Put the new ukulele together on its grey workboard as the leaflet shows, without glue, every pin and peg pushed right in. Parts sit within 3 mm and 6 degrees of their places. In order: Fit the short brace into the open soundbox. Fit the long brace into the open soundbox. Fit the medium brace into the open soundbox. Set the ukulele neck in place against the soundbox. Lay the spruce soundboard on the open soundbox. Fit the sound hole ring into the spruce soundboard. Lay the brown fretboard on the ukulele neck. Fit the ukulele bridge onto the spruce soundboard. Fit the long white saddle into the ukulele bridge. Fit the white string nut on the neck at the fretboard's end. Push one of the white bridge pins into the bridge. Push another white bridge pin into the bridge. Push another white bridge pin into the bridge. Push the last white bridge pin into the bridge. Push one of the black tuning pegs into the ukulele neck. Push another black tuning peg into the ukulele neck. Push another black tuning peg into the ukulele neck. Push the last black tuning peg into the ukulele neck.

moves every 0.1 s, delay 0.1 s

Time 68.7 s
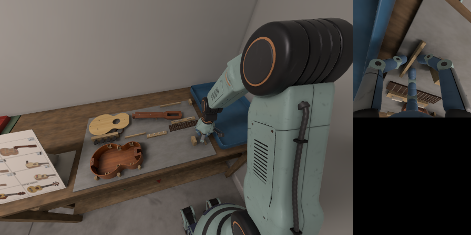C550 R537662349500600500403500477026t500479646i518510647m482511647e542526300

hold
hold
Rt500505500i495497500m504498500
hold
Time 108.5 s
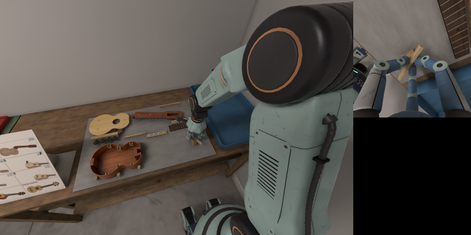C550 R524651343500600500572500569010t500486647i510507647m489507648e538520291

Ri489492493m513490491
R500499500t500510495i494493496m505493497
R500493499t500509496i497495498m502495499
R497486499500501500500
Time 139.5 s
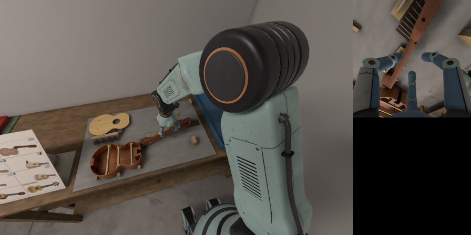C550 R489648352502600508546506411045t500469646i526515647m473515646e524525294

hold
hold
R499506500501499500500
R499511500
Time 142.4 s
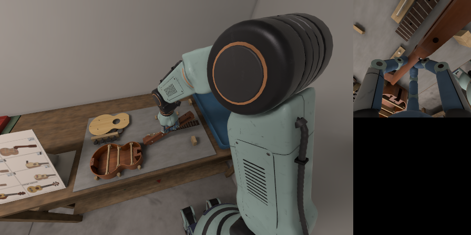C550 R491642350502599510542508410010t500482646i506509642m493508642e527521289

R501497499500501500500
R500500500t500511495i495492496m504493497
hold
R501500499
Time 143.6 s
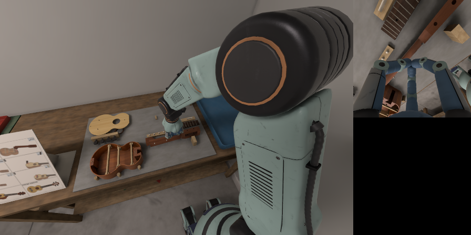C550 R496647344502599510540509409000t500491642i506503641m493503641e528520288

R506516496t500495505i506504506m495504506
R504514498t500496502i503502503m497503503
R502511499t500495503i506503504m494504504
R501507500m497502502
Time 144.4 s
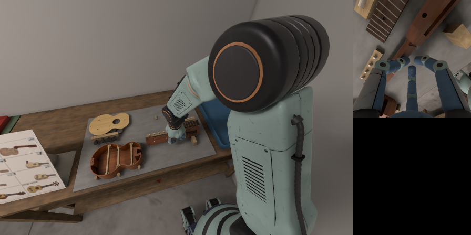C550 R499655342502599510540509409012t500486646i512507647m487507647e527523292

R501494498t500479500m486508500
R501492497t500480499
R501492497t500490500
R500491497t500496500
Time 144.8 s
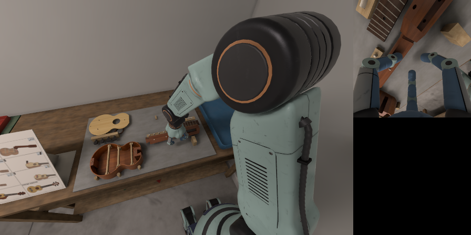C550 R500653341502599510539509409048t500464646i526515647m474515647e528521289

R500491497t500504500
R498494501498503500500t500506500
R495496506496505501500
R492498509495506502500
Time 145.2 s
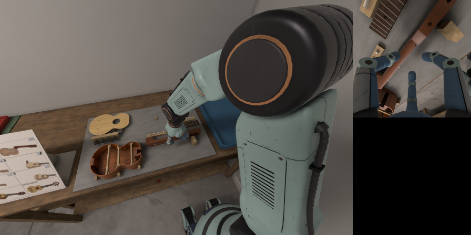C550 R499649341502600509537507407048t500467646i527516647m473515647e529520288

R491499509495507502500
R493500508495506501500
R494500507496505501500
hold
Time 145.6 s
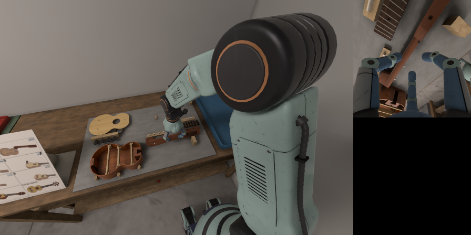C550 R496649344500600502529502404047t500468646i527516647m473515647e528522291

R499500501
hold
hold
R500507501
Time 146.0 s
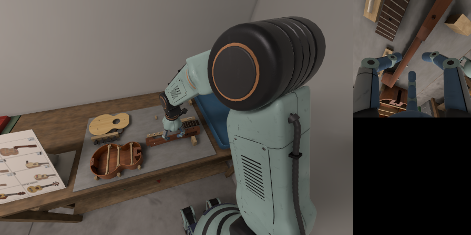C550 R495649345500600500527500404047t500468646i527516647m473515647e527523293

R501513502
R501516502500499499500
R500516501
R499513500500499500500
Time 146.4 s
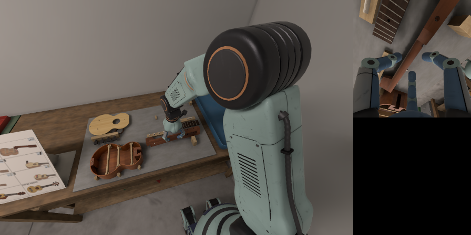C550 R495655346500600500527500404047t500468646i527516647m473515647e525526296

R500509500
R500505500
hold
hold
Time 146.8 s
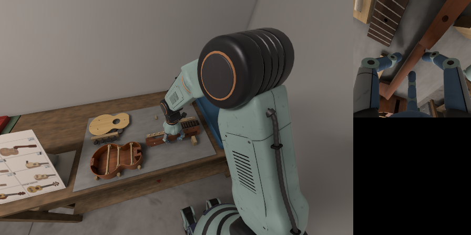C550 R495658346500600500528500404047t500468646i527516647m473515647e524528298

hold
Rt500509501i495497500m505498500
hold
Rt500505500m505497500
Rt500503500i495497500m505497500
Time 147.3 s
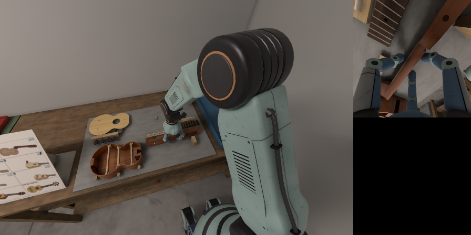C550 R495658346500600500528500404038t500475647i524514647m476514647e524528298

Rt500505498i495497498m504497498
Rt500501500i497499500m502499500
R501500499i499499500
R501500496500499500500
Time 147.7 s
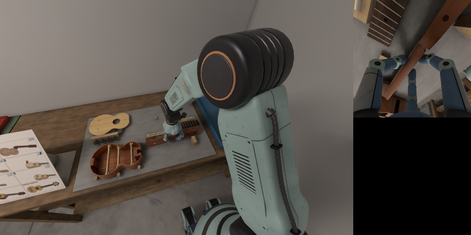C550 R495658346500600500528500404029t500478646i519512646m481511646e524528298

R502500494500498500500
R502500493500498500500
R502500493500498500500
R502500493500498500500
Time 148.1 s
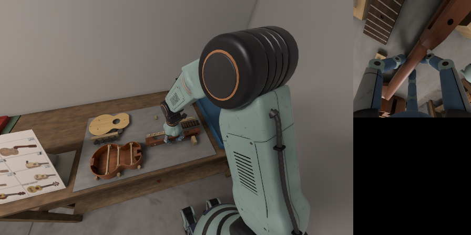C550 R496658343500600500530500405030t500477647i519511647m481512647e525526296

R502500495t500501499
Rt500502499
hold
hold
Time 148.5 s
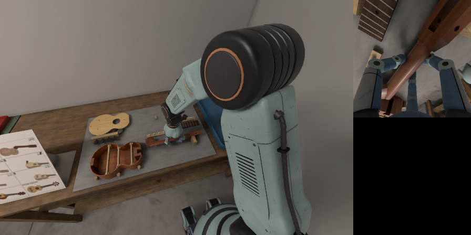C550 R496658341500600500532500405030t500477647i519512647m481512647e525526296

R499500502t500503499i497498499m503498499
R499500503t500506498i493495497m507495497
R499500504t500508497i490494495m510494495
R499499504m508495496
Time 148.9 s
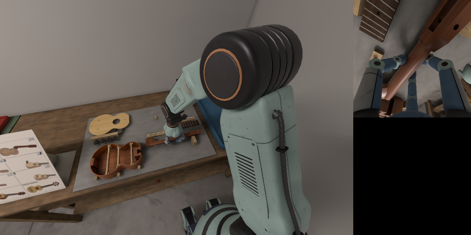C550 R496658342500600500532500405022t500478646i515510645m486509645e525526296

R499497502t500508497i495495498m505496498
R500496500i499496500m501496499
R501496498500499500500t500507497i501496500
R501496496t500506498i502496500m499496500
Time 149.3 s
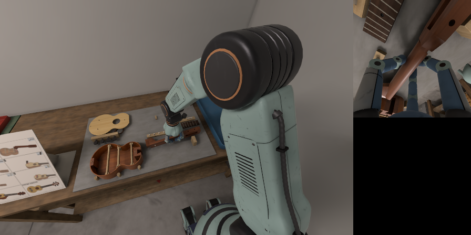C550 R496657343500600500532500405019t500479646i512509644m488509644e525526296

R501498494500499500500i503497500m498496500
R502499493500499500500t500505498i499498499m500498499
R502501494500499500500t500504499i500499500m500499500
R501502495500499500500i501499500m499499500
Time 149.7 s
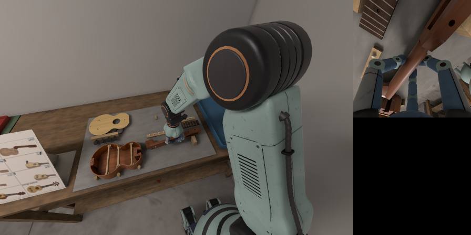C550 R497656340500600500533500406020t500478647i513509644m487509644e526525294

R500503498i501498500
R500503500t500503498i502498500m498498500
Rt500502499i502499501m498499501
R500501500m498499501
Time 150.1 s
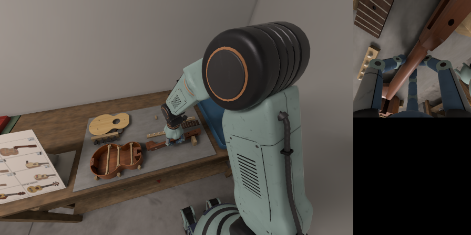C550 R497658339500600500534500406021t500478647i514510645m487510645e525525294

Rt500504499i500498500m500498500
hold
Ri499498499
Rt500501500i500499500m500499500
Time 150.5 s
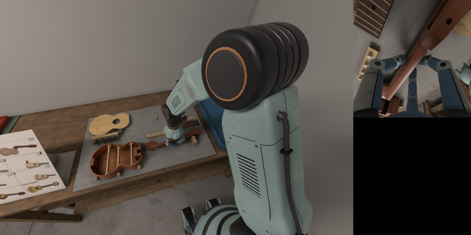C550 R497658339500600500534500406022t500478647i515510646m486510646e525525295

Rt500498500i501501500m499501500
Rt500496500i503502500m497502500
Rt500495499i505503500m495503500
Rt500490500i513506501m487507501
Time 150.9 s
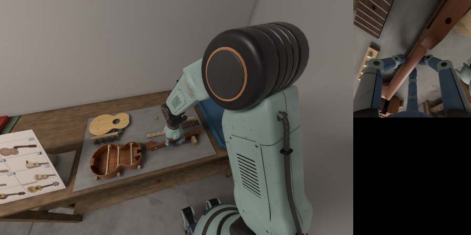C550 R497658339500600500534500406029t500474647i517512646m483511646e525525295

Rt500492500
Ri509504501m491504501
Ri504502500
hold
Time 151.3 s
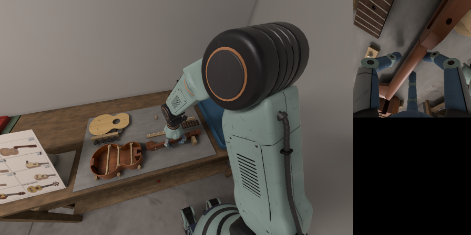C550 R497658339500600500534500406051t500466647i529517647m472517647e525525295

hold
R500499501
R500498503
R500498503
R500498503
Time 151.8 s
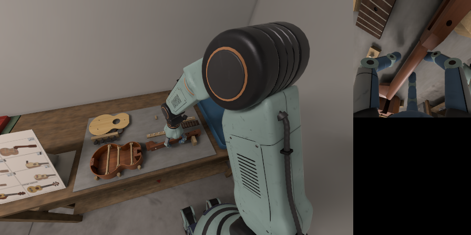C550 R497657340500600500534500406051t500466647i529517646m471517647e525525295

R500497503
R500497503
R500498503
R499498503
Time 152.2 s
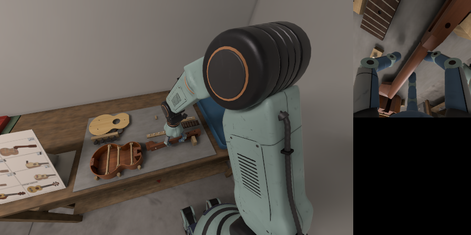C550 R497656341500600500534500406051t500466647i529517646m471517647e526525295

R499497503500501500500
R500497503
R500498503
R499498504
